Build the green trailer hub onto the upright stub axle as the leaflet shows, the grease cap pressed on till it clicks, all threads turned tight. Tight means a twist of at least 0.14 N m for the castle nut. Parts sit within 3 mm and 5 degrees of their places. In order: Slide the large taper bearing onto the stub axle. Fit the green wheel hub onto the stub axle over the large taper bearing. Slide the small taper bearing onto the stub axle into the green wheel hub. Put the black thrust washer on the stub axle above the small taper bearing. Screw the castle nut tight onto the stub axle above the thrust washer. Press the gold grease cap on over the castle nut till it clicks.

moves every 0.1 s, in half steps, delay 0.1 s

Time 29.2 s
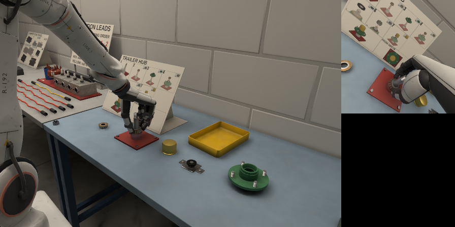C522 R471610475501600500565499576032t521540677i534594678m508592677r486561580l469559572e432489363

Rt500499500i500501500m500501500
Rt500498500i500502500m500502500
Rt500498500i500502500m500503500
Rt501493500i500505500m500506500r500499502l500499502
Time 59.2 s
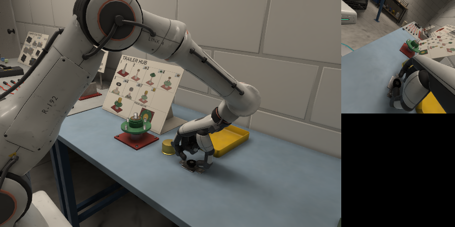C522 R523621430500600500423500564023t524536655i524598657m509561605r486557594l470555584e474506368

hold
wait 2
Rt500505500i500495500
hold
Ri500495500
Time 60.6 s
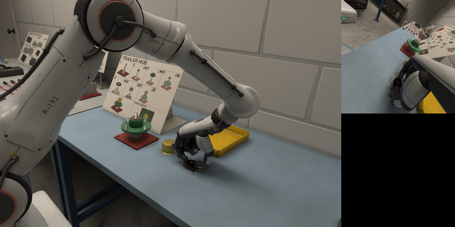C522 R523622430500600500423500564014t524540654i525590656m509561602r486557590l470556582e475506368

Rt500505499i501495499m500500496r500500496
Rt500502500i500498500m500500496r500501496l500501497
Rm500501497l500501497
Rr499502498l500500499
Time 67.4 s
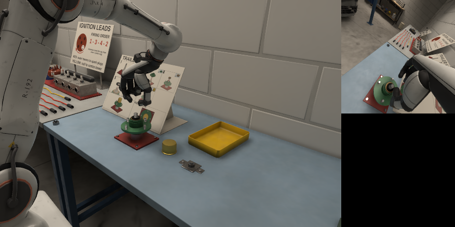C522 R471586476500600500424500565022t523536654i524596657m509562605r486558592l470555584e447495374

Ri500501500
Rt501497505i500505506m500500506r500500501
Rt500484517i499521518m499502527
Rt499465522i501540521m498531559
Rt500457515i510543512m499576564
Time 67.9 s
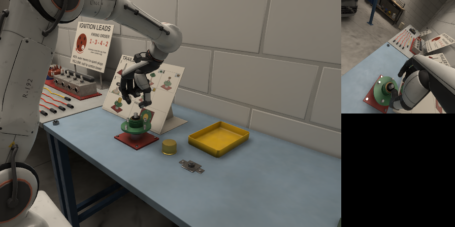C522 R471586476500600500424500565039t524526667i523611671m508561624r486557594l470555584e447495374

Rt499465504i508524503m501574542
Rt498482498i508510498m502549512
Ri503503499m502523500
Rm501512499
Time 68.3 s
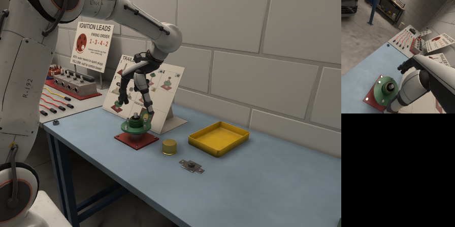C522 R471586476500600500424500565135t522485676i532643679m508639678r486557594l470555584e447495374

Ri501506498
hold
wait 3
R496492499t500510501i500496500m500494500
R490486501t500515501i500491500m500488500
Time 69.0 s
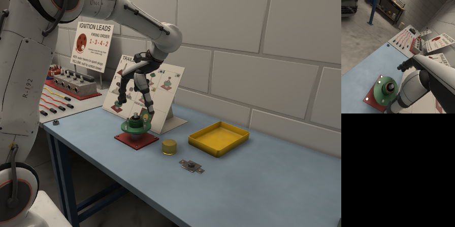C522 R471586476500600500424500565136t521485675i533645678m509649678r486557594l470555584e447495374

R473484507t500515501i500492499m500487500
R456488513500502500500t500512500m500488500
R441494517t500513500i501494499m500488500
R433500518t500513500i500489500m500488500
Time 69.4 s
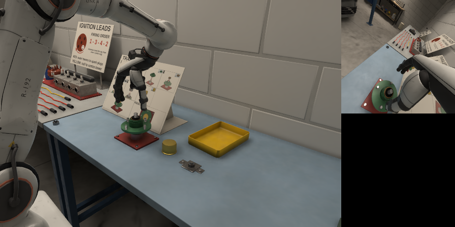C522 R465584478500600500425500566112t521502677i533635678m509635678r486557594l470555584e445495373

R426504520t500513500i500488500m500488500
R429506520503502500500t500511500i500488500m500488500
R428508521t500509500i500488500m500488500
R429510520501502501500t500509500i500488500m500488500
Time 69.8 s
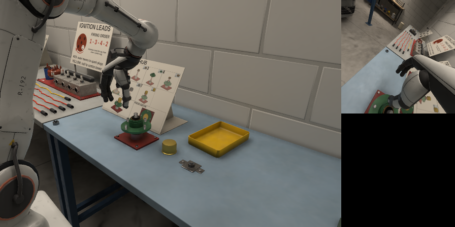C522 R450585483501600500425501566082t521518677i533622678m509619678r486557594l470555584e440494373

R429510520t500508500i500488500m500488500
R432510520501502501500t500508500i500488500m500488500
R431512521t500509500i500488500m500489500
R431514521503502500500t500509500i500495500m500495500
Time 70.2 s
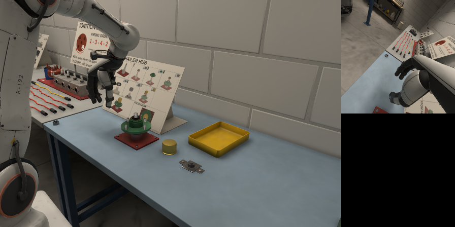C522 R434588488500600499426501567056t521528677i534606678m509604678r486557594l470555584e436494375

R431514521t500503500i500495500m500496500
R429512520501502501500t500503500i500497500
R429512520i500498500r500500499
R431512521t500506499i500497499m500497499r500500497l501501498
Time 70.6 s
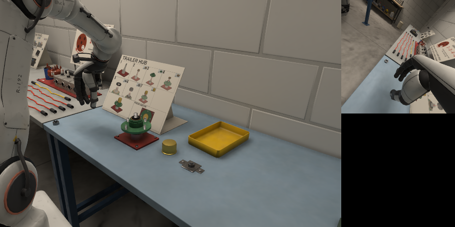C522 R418591493501600499427501568041t521535677i533598678m509597678r486557594l470555584e431495378

R432514520503502500500t500501500i500499500m500499500r499500500l501500500
R431514521m500501500r500500501l500500501
R431516521
R432518520501502501500m500501500
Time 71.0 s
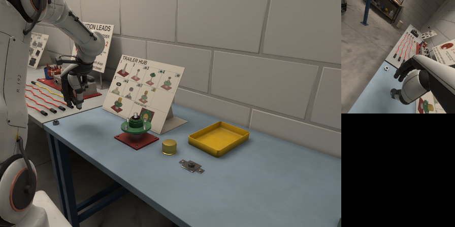C522 R403595498501600499428501569037t521538677i533596678m509595678r486557593l470555584e427497382

R433520521
R435522520
R439522518503502503500
R448524515
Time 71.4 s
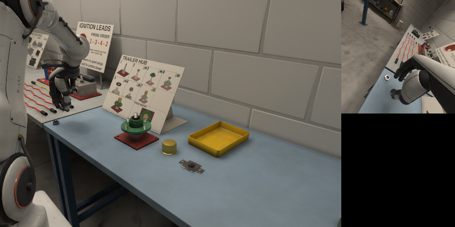C522 R387600503501600499429501570038t521537677i533596678m509596678r486557594l469555585e422500388

R460526511
R473524507503502500500
R486518503
R494510500
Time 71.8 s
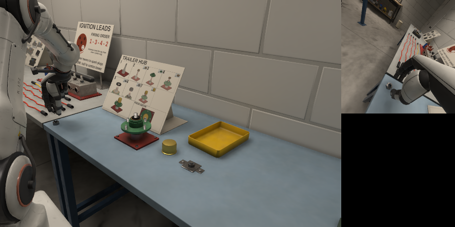C522 R378606506500600500429501571038t521537677i533596678m509596678r486557594l469555585e418503392

R501504499
hold
hold
hold
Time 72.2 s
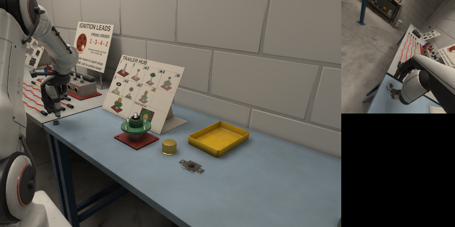C522 R377607507500600500430500571038t521537677i533596678m509596678r486557594l469555585e418504392

R500508500
R500522500
R499536499
R499538499
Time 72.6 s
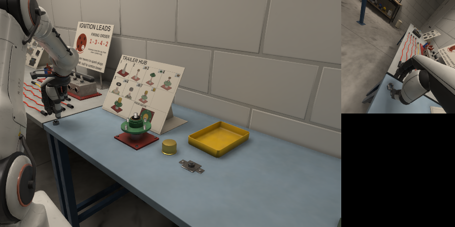C522 R377610507500600500430500571038t521537677i533596678m509596678r486557594l469555585e418504393

R500532497
R501522499
R501514499
R500506497
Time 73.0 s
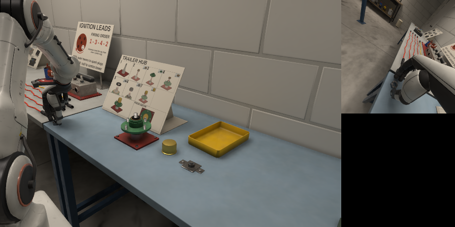C522 R377617507500600500430500571038t521537677i533596678m509596678r486557594l469555585e417507396

R500502497
hold
hold
Rt500505500i500495500m500496500
hold
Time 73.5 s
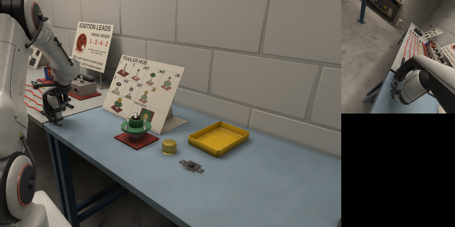C522 R377618507500600500430500571038t521537677i533596678m509596678r486557594l469555585e417507396

Rt500506500i500495500m500496500
Rt500506500i500495500m500496500
Ri500495500m500496500
Rt500506500i500494500m500496501
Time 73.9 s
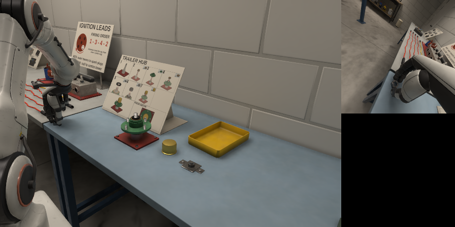C522 R377618507500600500430500571027t521542677i534589678m509591678r486557594l469555585e417507396

Rt500507499i500494500m500496500
Rt500504499i500499500m500495500
Rt500502499m500494499
Rm500495500
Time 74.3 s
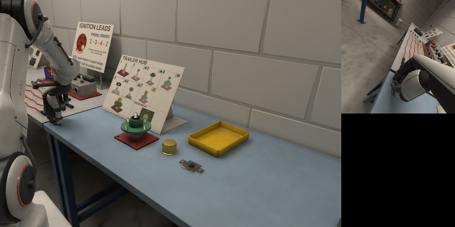C522 R377618507500600500430500571020t521544677i534586679m509585678r486557594l469555585e417507396

Rm500495500
Rm500496501
Rt501504499i500497499m500500499
Rt501508498i499496498m500499498r500500498l501501498
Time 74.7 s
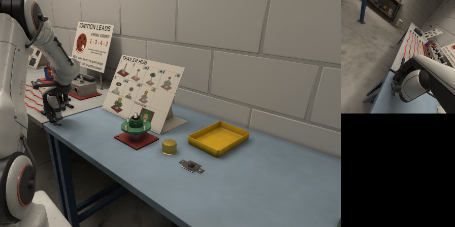C522 R377618507500600500430500571019t521544677i534586678m509581679r486557594l469555585e417507396

Rt501511497i499494498m500498497r500500496l501501496
Ri499495499m500497499r500500496
Rr500500496l501501496
Rr500500496l501501496
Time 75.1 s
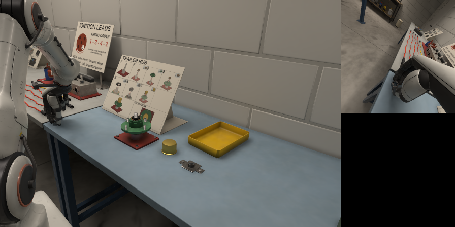C522 R377618507500600500430500571017t521545676i534585678m509581677r486557590l470556581e417507396

Rr500500496
Rr500501496l500501497
Rt502509498r499501496l500501497
R500492497
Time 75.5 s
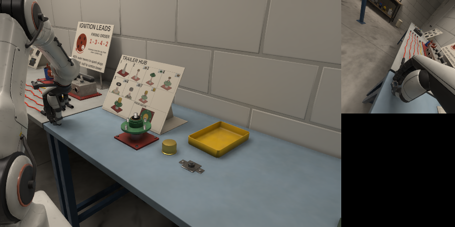C522 R377618507500600500430500571017t520545676i534585678m509581677r486558585l470558577e417507396

R500478497r499501496l500501497
R518458493
R548444483
R574442475499502501500i499494498r500502498l500501499
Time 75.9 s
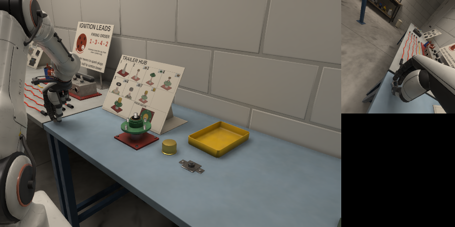C522 R380612506500600501430500571017t521546676i534586679m509581678r486559581l469559573e418505394

R586448471
R595456468
R596460466
R599462466499502499500
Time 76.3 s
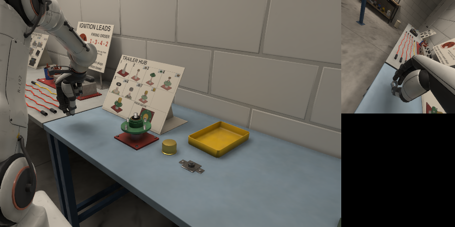C522 R399602500499600501430499572017t521546676i534586678m509581677r486560580l469560572e425498385

R598464465
R598466465
R601466465497502500500
R599466466
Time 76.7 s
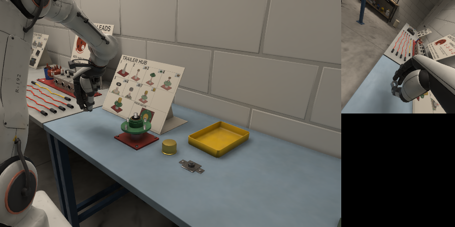C522 R421594493499600501431499573017t521546676i534586678m509581677r486560580l469560572e431494377

R599466466
R599466466497502497500
R601468465
R601468465
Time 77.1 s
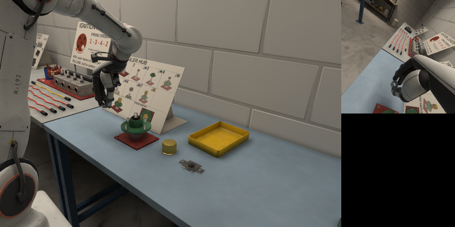C522 R442587486499600501432499574017t521546676i534586678m509581677r486560580l469560572e436492372

R599468466
R593472469499502499500
R584478471
R565486475
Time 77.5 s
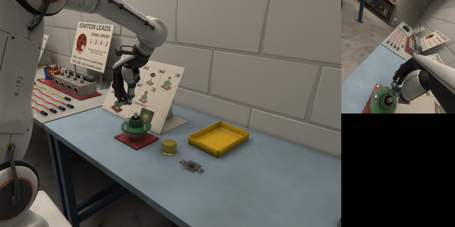C522 R463581479500600501433499574017t521546676i534586678m509581677r486560580l469560572e441492370

R542494483
R523500492
hold
hold
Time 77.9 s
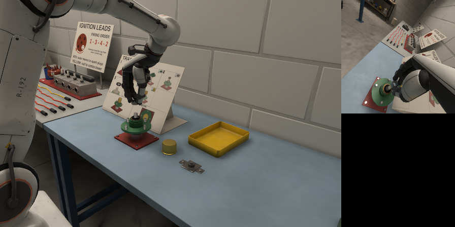C522 R471580477500600500433499574017t521546676i534586678m509581677r486560580l469560572e445493370

R500498497
hold
R500504497
R499514496
R499524496
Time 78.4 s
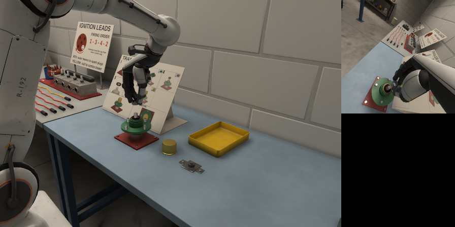C522 R471581477500600500433500574017t521546676i534586678m509581677r486560580l469560572e445493370

R499528496
R500528494
R501524496
R501518499
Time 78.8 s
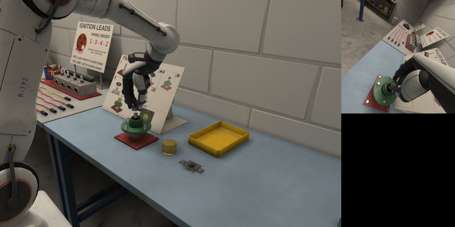C522 R471587476500600500433500574017t521546676i534586678m509581677r486560580l469560572e445494371

R499516499
R499512496
R499508496
R500506497
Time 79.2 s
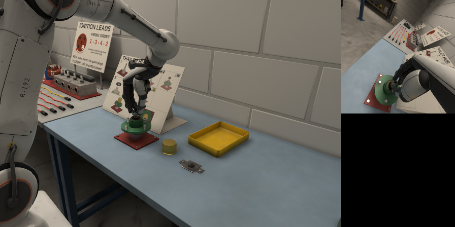C522 R471591476500600500433500574017t521546676i534586678m509581677r486560580l469560572e446494372

hold
R500500497
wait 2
R497500497500534500500
R497500497500568500500
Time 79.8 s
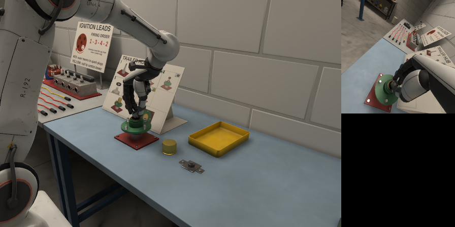C522 R471592476500600500433500574017t521545676i534586678m509581677r486560580l469560572e446494372

R497500497501574499500
R497500497501562499500
R497500497501552499500
R496500499501548499500
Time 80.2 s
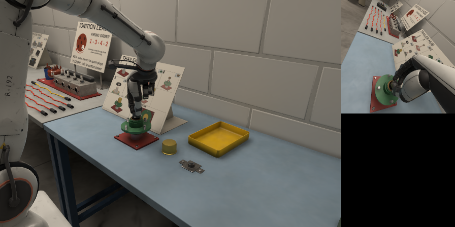C522 R471592476499600499477501597017t520545676i534585678m509580677r486560580l469560572e438489362

R497500500501544499500
R497500500501524499500
hold
hold
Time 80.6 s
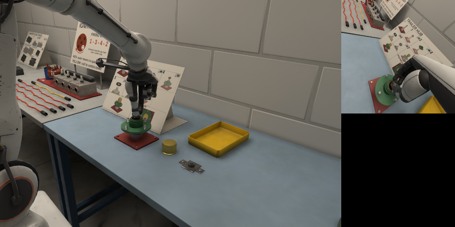C522 R471592476499600500505500600017t519545676i534584678m509580677r486560580l469560572e434488357

Rt504509498i499496499r500501500
R496502501t502504499i500498499m500499499
R499504501t500499500i500501500m500501500r500499500
R503506500r500499500
R517504497t500499500i500503500m500503500
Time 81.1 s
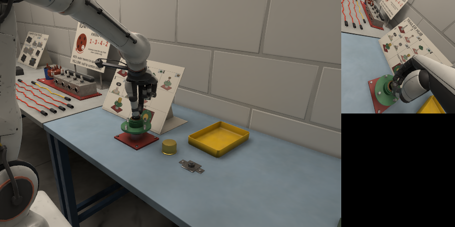C522 R471593476500600500505500600018t519543677i534584678m509580677r486561580l469560573e434488357

R530500499t500499500i500503500m500503500
R528498511t500497500i500504500m500504500
R508498523t501495500i500507500m500511501r500500505l501497504
R460498520t502497500i500506500r500499505l500498504
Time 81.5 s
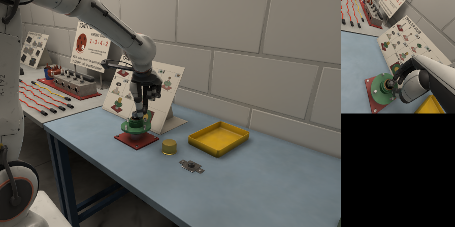C522 R476593477500600500505500600024t519541677i534588678m509584677r486560580l469560573e436489360

R421498503t502499500r500498510l500498506
R422498473t507504500l500499503
R452498455t510510499m500501500r500499506l502497505
R513498459t503504500r500500503l501499505
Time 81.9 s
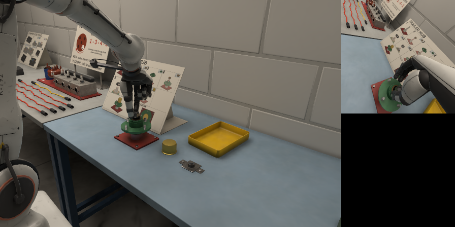C522 R465593478500600500505500600037t520536677i534594678m509594678r486558589l469557579e433488357

R561498479t500501500r500500503l501499504
R582500492
R578502496t499499500m499495498l500500502
R541500521
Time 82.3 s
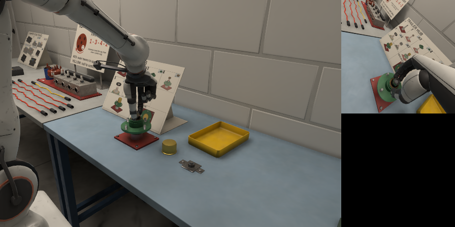C522 R473593473500600500505500600036t522540677i535598678m509596678r486557593l470555583e434487355

R493498547i499497500
R442498538m500500501
R414498512
R421498474
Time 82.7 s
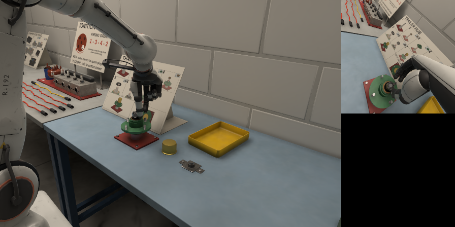C522 R474594480500600499505501600037t516536677i533594678m509594677r486557594l469555585e436489361

R453496453t509510499
R511496458t502504500
R559498480t500501500
R582500492
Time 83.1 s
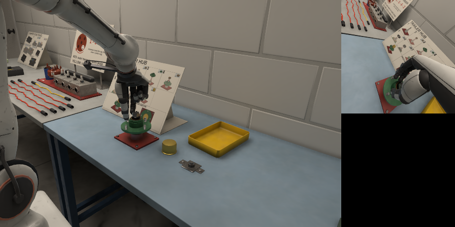C522 R464593473500600500505500600034t522539677i533594678m509596679r486557594l469555585e432487353

R579502495t499499500m500495498
R542500520
R493500547i500497499
R442498541m500501500
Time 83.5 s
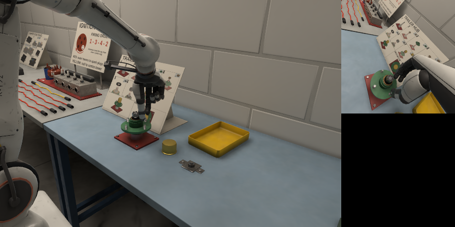C522 R478594475499600500505500600034t521539677i533594678m509594678r486557594l469555585e437488359

R414498512
R422498473
R453496453t509510499
R513496459
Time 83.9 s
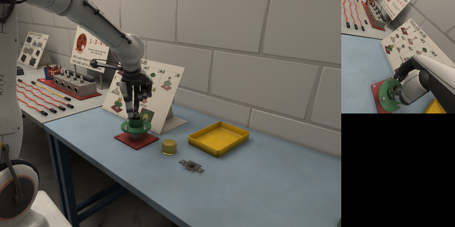C522 R465594478500600500505500600037t520536677i534594678m509594678r486557594l469555585e433488357

R561498482t500501500
R583500493
R581502496m499495499
R540500520
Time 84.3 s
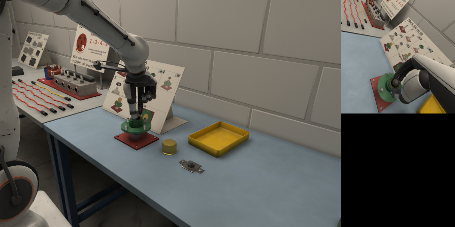C522 R473593473500600500505500600036t522539677i535597679m509596678r486557594l469555585e434487356

R493500544
R440498539
R414496512
R422496476
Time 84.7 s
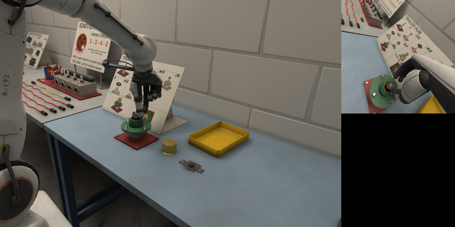C522 R473594480500600499505501600036t516536677i534594678m509594678r486557594l469555585e436489361

R453496453t509510499
R513498459t503503499
R559498480t501500500
R585500492t499499500m500499500
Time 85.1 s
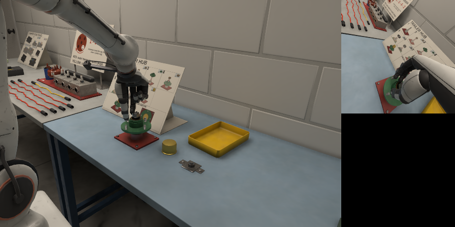C522 R464594473500600500505500600034t522540677i534594678m509595678r486557594l469555585e432487353

R582502489m500495498
R552500490m500499499
Ri499496499
Ri500499500
